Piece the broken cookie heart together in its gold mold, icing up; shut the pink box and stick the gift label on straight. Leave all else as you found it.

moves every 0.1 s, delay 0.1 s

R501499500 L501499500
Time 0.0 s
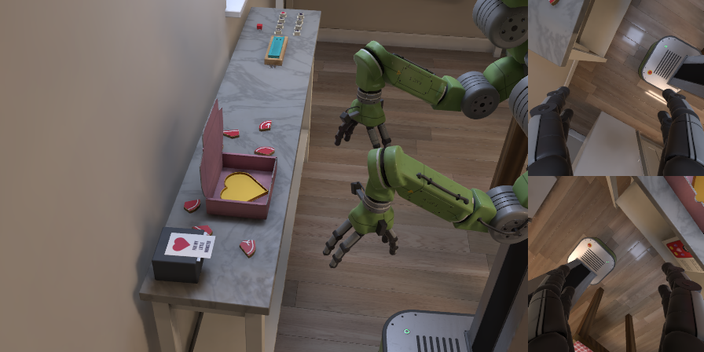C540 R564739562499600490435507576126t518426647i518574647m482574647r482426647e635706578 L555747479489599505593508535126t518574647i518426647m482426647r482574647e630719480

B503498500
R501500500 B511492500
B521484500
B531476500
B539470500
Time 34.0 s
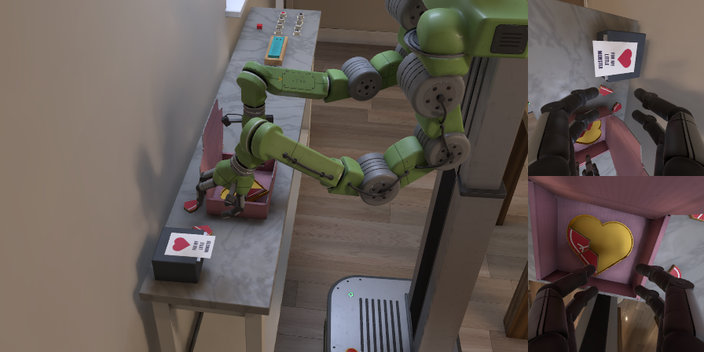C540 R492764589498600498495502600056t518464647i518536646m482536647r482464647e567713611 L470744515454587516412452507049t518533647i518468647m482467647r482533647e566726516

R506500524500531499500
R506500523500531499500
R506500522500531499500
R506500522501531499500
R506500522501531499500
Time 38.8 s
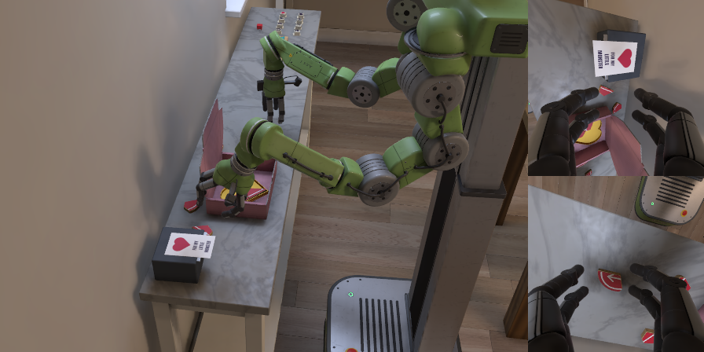C540 R505777658500600500518500402064t518447646i518527647m482526647r482448647e574730628 L470744515454587516412452507049t518533647i518468647m482467647r482533647e565726516

Ri500496500m500496500
R501500500t500501500i500496500
R501507499
R502514497500501500500
R502516497
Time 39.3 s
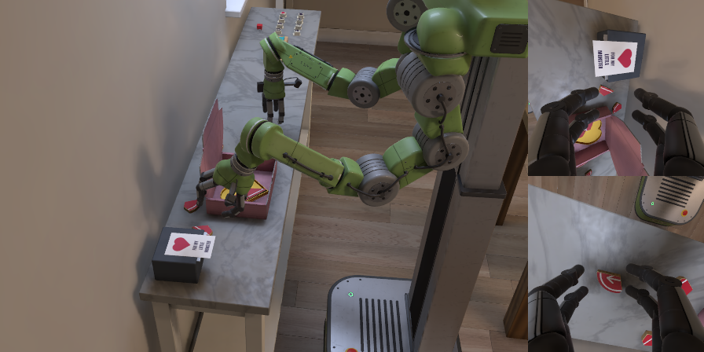C540 R505779658500600500518500402058t518448646i518522647m482521647r482448647e575731628 L470744515454587516412452507049t518533647i518468647m482467647r482533647e565726516

R502514497
R502511498501500500500
R501508499
R501504500
R501501500
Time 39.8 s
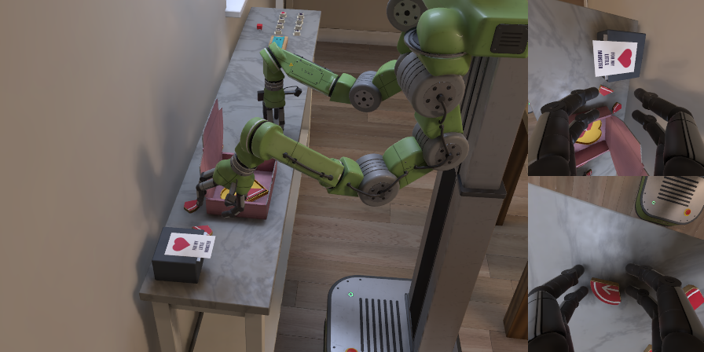C540 R506786657500600500518500402058t518448646i518521647m482521647r482448647e576734627 L470744515454587516412452507049t518533647i518468647m482467647r482533647e565726516

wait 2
Rt500515500i500495501m500496501r500510500
hold
Rt500511500i500494500m500495501r500509500
Ri500493499m500494500
Ri500493499m500494500
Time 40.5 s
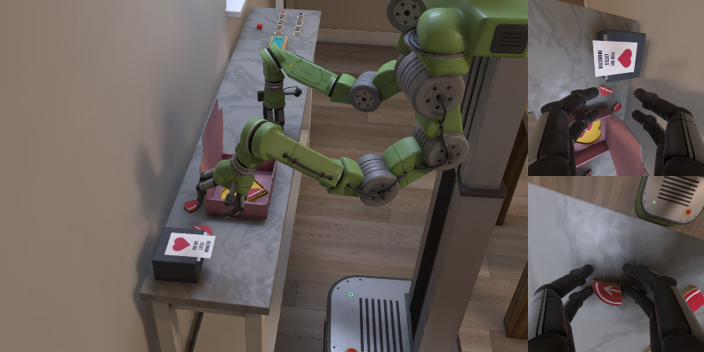C540 R506786657500600500518500402039t518462647i518517648m482518648r482457647e576734627 L470744515454587516412452507049t518533647i518468647m482467647r482533647e565726516

Ri500493499m500493499
Ri500493499m500493499r500502500
Rr500503500
Rr500506499
Rr500507499
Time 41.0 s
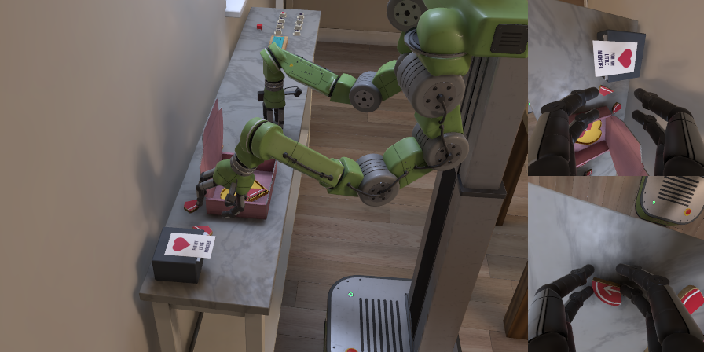C540 R506786657500600500518500402029t518462647i518507646m482513648r482457647e576734627 L470744515454587516412452507049t518533647i518468647m482467647r482533647e565726516

Rr500508499
Rr500508499
R501499500r500509500
R501491500
R501481499
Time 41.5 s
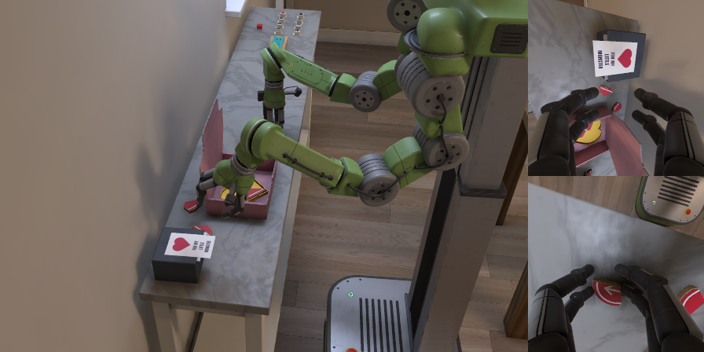C540 R506786657500600500518500402028t518462647i518506646m482514649r482459646e576734627 L470744515454587516412452507049t518533647i518468647m482467647r482533647e565726516

R501468498
R499459495500499500500
R494461482500496500500
R489469468500494500500
R485483457499493499500
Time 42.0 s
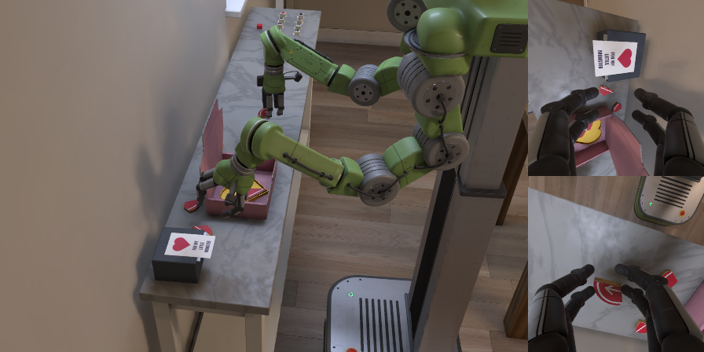C540 R505769653499600501520501402028t518462647i518506646m482515649r482460647e574728627 L470743515454587515412452507049t518533647i518468647m482467647r482533647e565726516

R483493452499492499500
R483498451499491500500e490495489
R483500451499490500500
R484500451499490500500
R484500451499490501500
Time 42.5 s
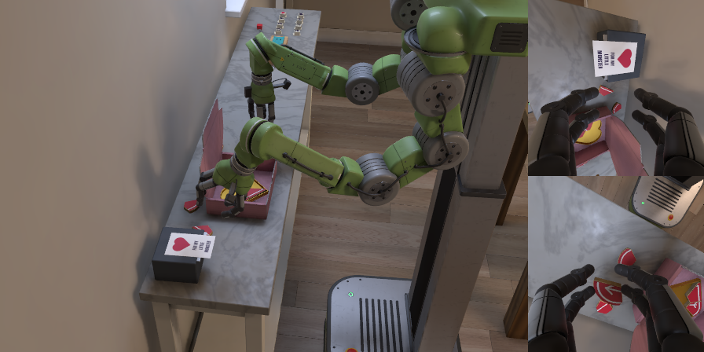C540 R496764627501600501536500407028t518462647i518506646m482515649r482460647e569724621 L470744515454587516412452507049t518533647i518468647m482467647r482533647e566726516

R483499451499490501500
R483499450499491500500
R483500451499492500500
R483504453499492501500
R486518461499494501500
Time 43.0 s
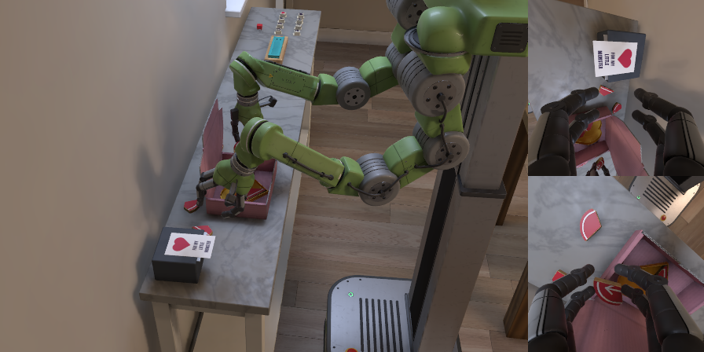C540 R486765597501600501553500415028t518462647i518506646m482515649r482460647e557722610 L470744515454587515412452507049t518533647i518468647m482467647r482533647e566726516

R490530472499496501500
R496532486
R499528497
R501516501
R501505502
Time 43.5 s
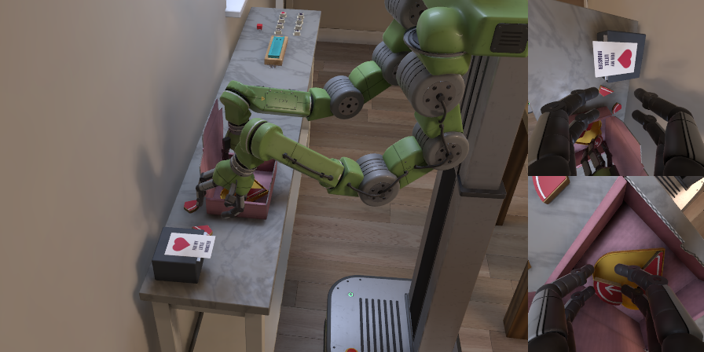C540 R482779586501600500557499418028t518462647i518506646m482515649r482460647e555727607 L470744515454587516412452507049t518533647i518468647m482467647r482533647e566726516

hold
hold
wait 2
R501499501
hold
R501499501
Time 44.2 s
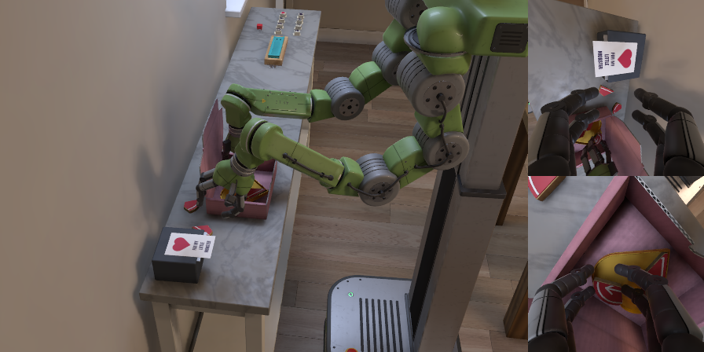C540 R482780587500600500557500418028t518462647i518506646m482515649r482460647e555728607 L470744515454587516412452507049t518533647i518468647m482467647r482533647e566726516

R501499501
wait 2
R500504502500496500500
R499509503500494500500
R499508502500496500500
R500505501
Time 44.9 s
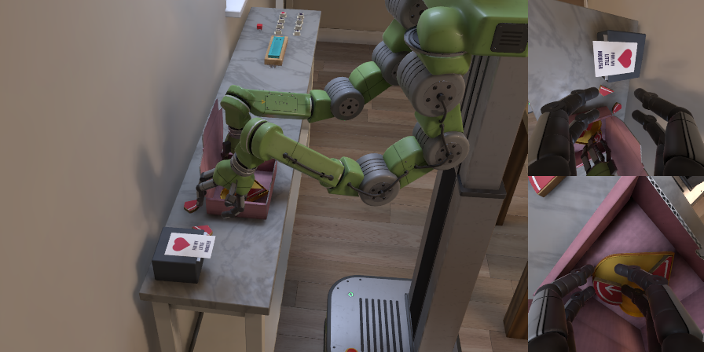C540 R481782587501600500561499421028t518462647i518506646m482515649r482460647e555728608 L470744515454587516412452507049t518533647i518468647m482467647r482533647e566726516

R501503500
R501500500500500501500
hold
hold
Rm500505500r500490500
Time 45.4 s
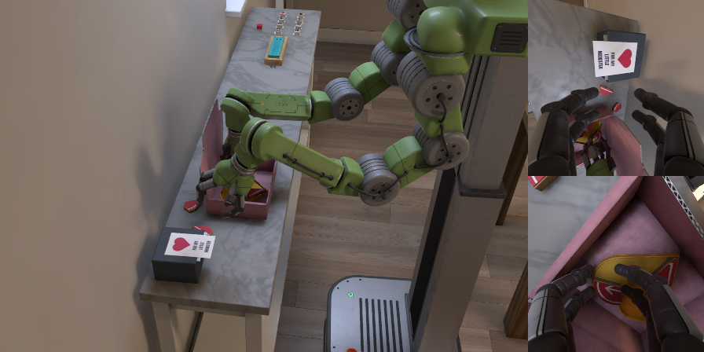C540 R481783587500600500562500422028t518462647i518506646m482515649r482460647e555728608 L470744515454587516412452507049t518533647i518468647m482467647r482533647e566726516

Rm500506500r500489500
Rr500489500
Rm500503499r500493499
Rm500500499r500498500
Rm500500499
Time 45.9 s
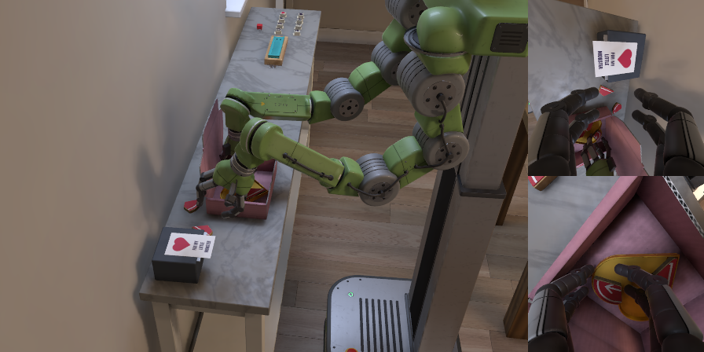C540 R481784587500600500562500422028t518462647i518506646m482520648r482448647e555728608 L470744515454587516412452507049t518533647i518468647m482467647r482533647e566726516

Rm500500499r500502500
Rm500500499
Rr500501500
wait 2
R501486501i500532501m500518500r500514500
R502471501t500499500i500533501m500520500r500512500
R504462505502498498500
R507461512505495496500m500507499
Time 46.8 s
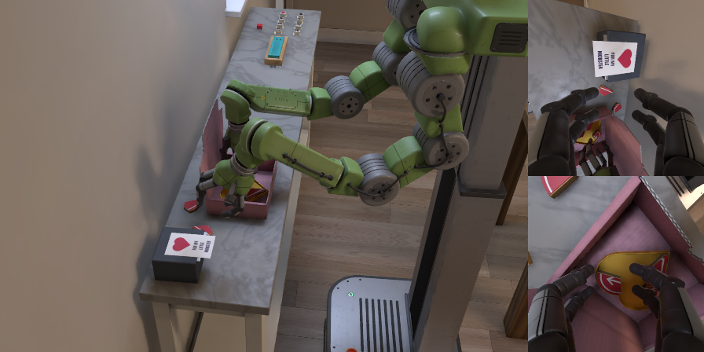C540 R481775588500600500562500422054t518462647i518532647m482535647r482459647e555727608 L470744515454587516412452507049t518533647i518468647m482467647r482533647e566726516

R513470523508492494500
R519483534511489492500
R522493539513488490500
R523498541513487489500
R523500542513487488500
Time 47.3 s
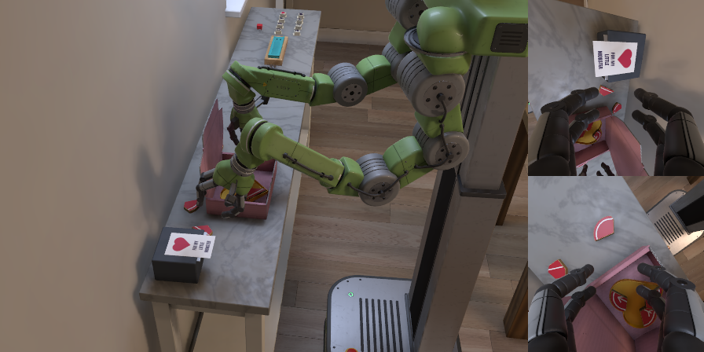C540 R490764604511598519576505435061t518461647i518539647m482539646r482461647e557717609 L470744515454587516412452507049t518533647i518468647m482467647r482533647e566726516

R523503541512488488500
R521510536510491489500
R518518530507493491500e507497505 Le499501500
R511523519504496495500
R505522508
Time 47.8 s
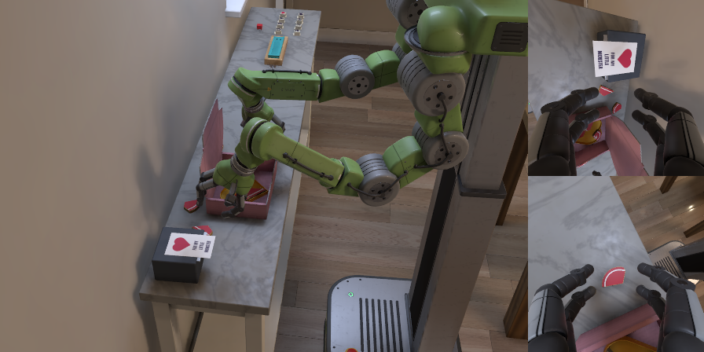C540 R500770624523590538587499450062t518461647i518539647m482539646r482461647e562713613 L470743515454587516412452507049t518533647i518468647m482467647r482533647e565726516

R502513502
R501503500
hold
hold
hold
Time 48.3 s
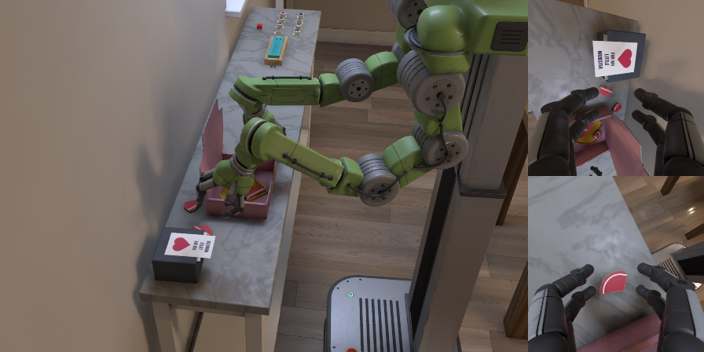C540 R501775625523589539587500450062t518461647i518539647m482539646r482461647e562716613 L470744515454587516412452507049t518533647i518468647m482467647r482533647e565726516

hold
Rt500490500i500495500m500495500r500494500
hold
Rt500492500i500495500r500494500
Ri500495500m500496500r500494500
Ri500495500m500496500
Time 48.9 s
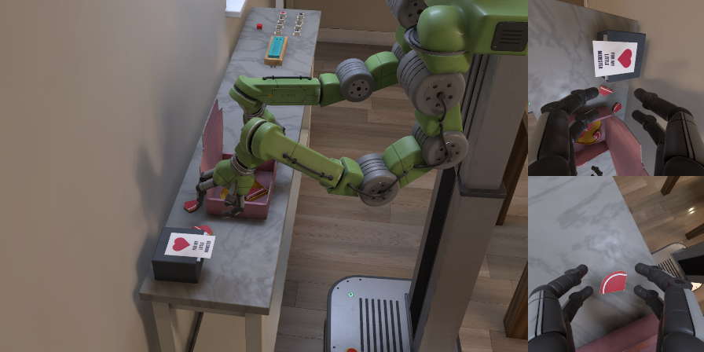C540 R500775625523589539587500450067t518452647i518534647m482535647r482455647e563716613 L470744515454587516412452507049t518533647i518468647m482467647r482533647e565726516

Rm500496500
Rm500497500
hold
hold
R501508499
R502516499
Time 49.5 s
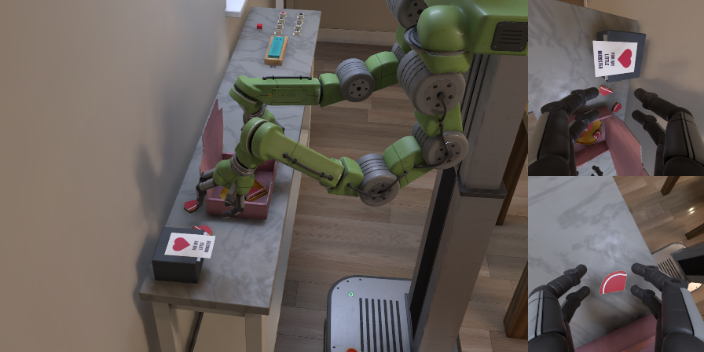C540 R500775625523589539587500450063t518451647i518530647m482530647r482451647e562717613 L470744515454587516412452507049t518533647i518468647m482467647r482533647e565726516

R502517498
R502514498501499501500
R502511499
R502507500
R501503500
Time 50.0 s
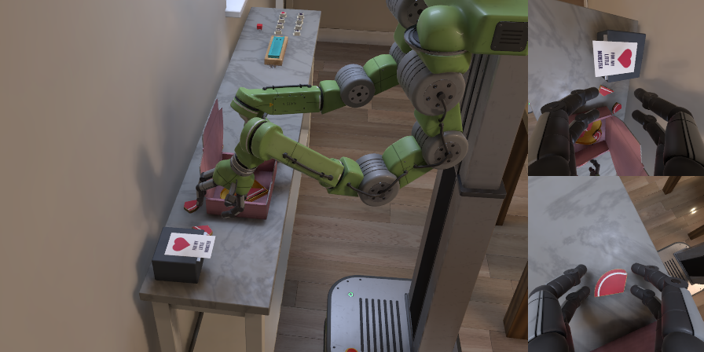C540 R501783624522589540587500451063t518451647i518530647m482530647r482451647e563721613 L470744515454587516412452507049t518533647i518468647m482467647r482533647e565726516

hold
R501500501
Rm500499500
Rt500511500i500493500m500501500r500509500
Rt500514500i500494501m500495501r500511500
Rt500512500i500494501
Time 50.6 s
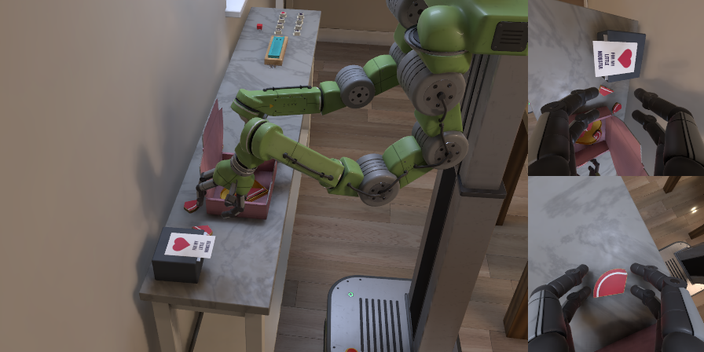C540 R501784624522589540587501451054t518457647i518527647m482530647r482455647e563721613 L470744515454587516412452507049t518533647i518468647m482467647r482533647e565726516

Ri500494500
R501501501500500500500i500492499
Ri500492499
hold
hold
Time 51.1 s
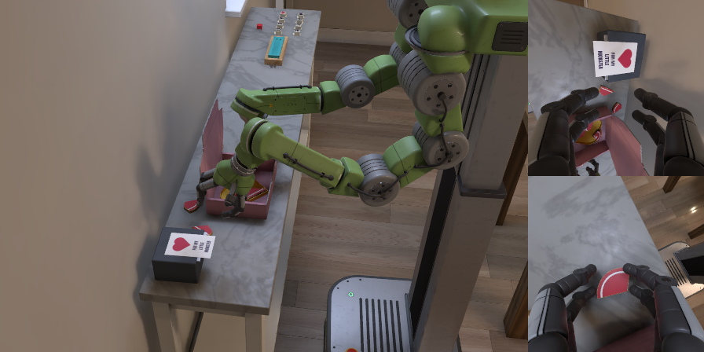C540 R501784624522589540587500451035t518465647i518517647m482528648r482462647e563721613 L470744515454587516412452507049t518533647i518468647m482467647r482533647e565726516

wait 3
R501500501
hold
hold
Rm500492499
hold
hold
Rr500502500
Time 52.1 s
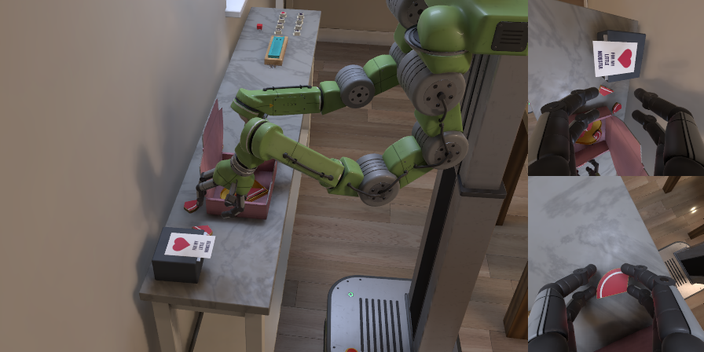C540 R501784624522589540587500451034t518465647i518515647m482524647r482461647e563721613 L470744515454587516412452507049t518533647i518468647m482467647r482533647e565726516

Rr500503499
Rr500505499
Rr500506499
Rr500507499
hold
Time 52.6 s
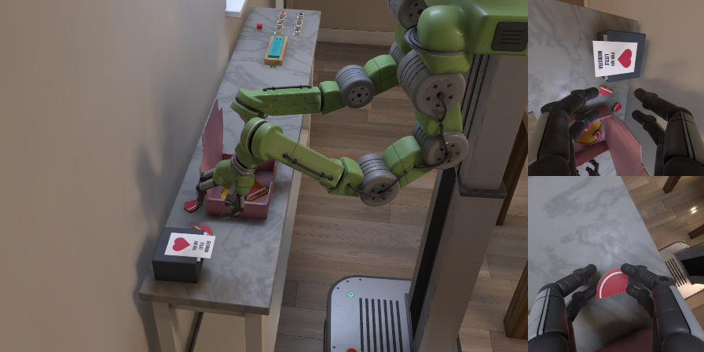C540 R501784624522589540587500451034t518465647i518515647m482523647r482462646e563721613 L470744515454587516412452507049t518533647i518468647m482467647r482533647e565726516

Rr500507500
hold
hold
R501492500r500506500
R501483500
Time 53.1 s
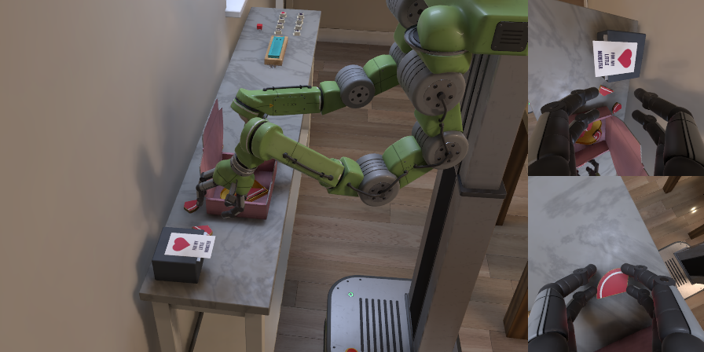C540 R501782624522589540587500451034t518465647i518515647m482524648r482463647e563720613 L470744515454587516412452507049t518533647i518468647m482467647r482533647e565726516

R501471500499499500500
R500463498499496500500
R494461488497488500500
R489466478495480500500
R485479470495474500500
